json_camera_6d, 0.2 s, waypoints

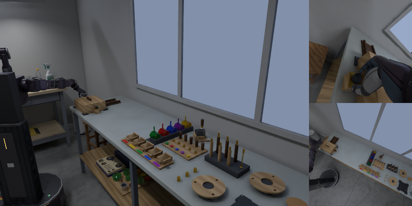R -753 -54 2355, 2 95 31, 98 -8 18, 22, tips 12 15 104, 13 63 105, 6 37 62, -8 33 54, -18 32 49. Base. Camera 732, -2 -95 -31
{"arm": {"position": [-0.753, -0.054, 2.355], "rotation": [-0.191, -0.296, 0.936, 0.981, -0.077, 0.176], "gripper": 0.022, "thumb": [0.012, 0.015, 0.104], "index": [0.013, 0.063, 0.105], "middle": [0.006, 0.037, 0.062], "ring": [-0.008, 0.033, 0.054], "little": [-0.018, 0.032, 0.049]}, "base": [0.000, 0.000, 0.000]}

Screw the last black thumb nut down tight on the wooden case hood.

{"arm": {"position": [-0.752, -0.053, 2.354], "rotation": [-0.391, -0.272, 0.879, 0.920, -0.136, 0.367], "gripper": 0.022, "thumb": [0.012, 0.015, 0.104], "index": [0.014, 0.064, 0.105], "middle": [0.006, 0.036, 0.062], "ring": [-0.008, 0.034, 0.055], "little": [-0.018, 0.033, 0.050]}, "base": [0.000, 0.000, 0.000]}
